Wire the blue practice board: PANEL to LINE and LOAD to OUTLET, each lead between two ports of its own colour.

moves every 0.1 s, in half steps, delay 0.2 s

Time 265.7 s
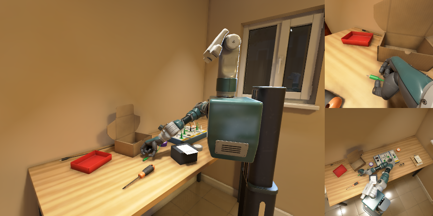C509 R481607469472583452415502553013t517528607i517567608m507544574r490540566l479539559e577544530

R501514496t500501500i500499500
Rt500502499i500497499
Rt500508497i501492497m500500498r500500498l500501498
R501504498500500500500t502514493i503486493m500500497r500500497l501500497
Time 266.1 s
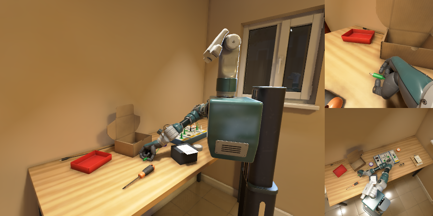C509 R480611467472583453416502553009t518530606i518565607m507544574r490540566l479539559e574547530

Rt501512495i502488495m500500497r500500497l501501497
Rt501507498i501494498m500500497r500500497l501501497
Rt500503499i500496499m500500497r500500497
Rt501508496i502492496m500500497r500500497l500500498
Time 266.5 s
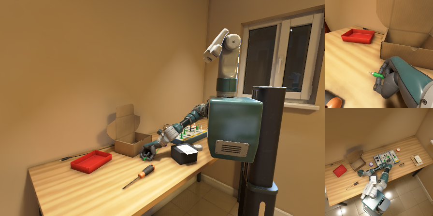C509 R479611467471584453415501553001t518536604i519559605m507544571r490540563l479539557e574547530

Rt502512493i503487492m500500497r500500497l500500498
R502496497t502513493m500500497l500500498
R502488497t502515493i503484492m500500497r500501497l500501498
R501472498i503485492m500500497l500501498
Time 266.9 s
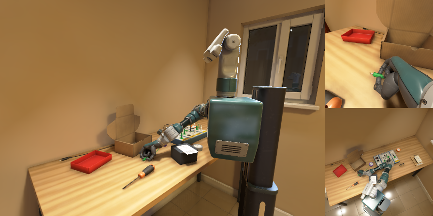C509 R480611467471584453415501553000t518536604i519559606m507544567r490540560l479540554e574547530

R501458498t501510496i502489495r500501498l500501498
R502464497t500505497i501493496m500501498r500501498
R502482497l500501499
Rr499501499
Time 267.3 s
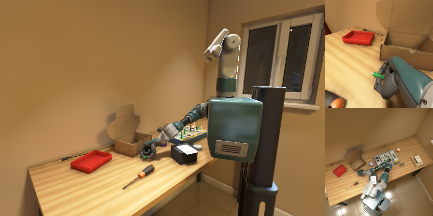C509 R480607467472583453416502554000t518537605i518559607m507544564r490541557l478541551e575545530

Rr499502499
Rt501507497i502492496
hold
hold
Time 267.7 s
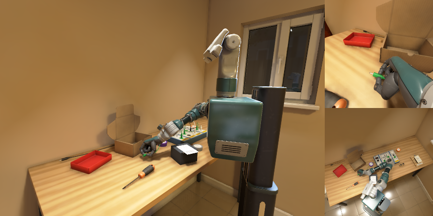C509 R480604467472583453415502553001t518536605i518558607m507545563r490543555l478542550e575544530

hold
hold
hold
hold
R507474510
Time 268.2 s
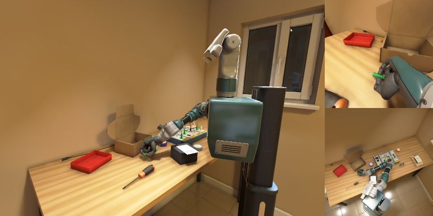C509 R480604467472583453415502553001t518536605i520558607m507545562r490543555l478542550e575544530

R514448525500498500500
R525424544502492501500t501508497
R535416556503486500500
R545414564505480496500
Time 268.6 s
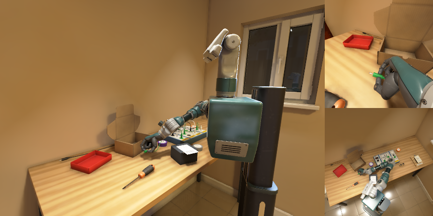C509 R482598471472583452415502553001t518536605i520558607m507545562r490543555l478542550e579541531

R550416563509474494500
R557420561515470494500e595452474
R565422557518468493500t502509496i501491495e585464467
R574426548520468493500t502511494i501489493
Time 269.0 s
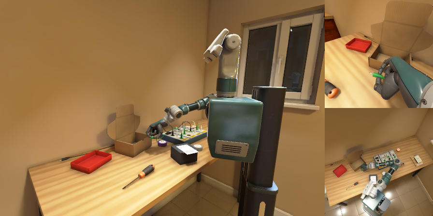C509 R491581484481586453408501540001t517536606i520558607m507545562r490543555l478542550e597527529

R582430541522468494500t502513493i501487492
R588436536525468494500t503514492i503486491
R593440533526468495500t503516491i502484490
R598444529526468495500t503517490i498484489
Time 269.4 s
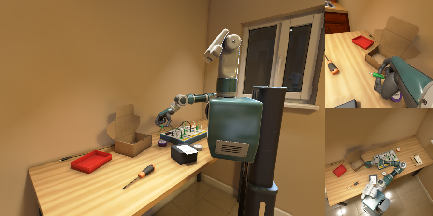C509 R506567495492593464402500520000t517536606i523558607m507545562r490543555l478542550e614520522

R600448527525468496500i503484489e575506441
R600452530527468498500
R599456535528470499500
R597460538527470500500
